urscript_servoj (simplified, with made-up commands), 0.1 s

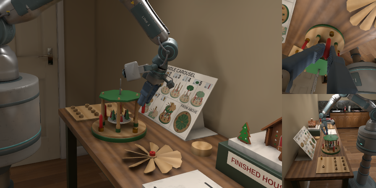R joints 34 53 87 17 60 -149, 517 -248 154, -12 40 -91, -97 -24 3, 13. Torso joints 375. Base. Camera -234 -1080 481, 64 72 -25, 75 -66 5
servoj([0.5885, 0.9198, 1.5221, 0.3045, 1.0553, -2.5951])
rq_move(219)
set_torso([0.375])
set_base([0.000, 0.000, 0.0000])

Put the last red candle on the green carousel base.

servoj([0.5779, 0.9253, 1.6237, 0.3249, 0.9134, -2.6203])
rq_move(230)
set_base([0.000, 0.000, -0.0001])
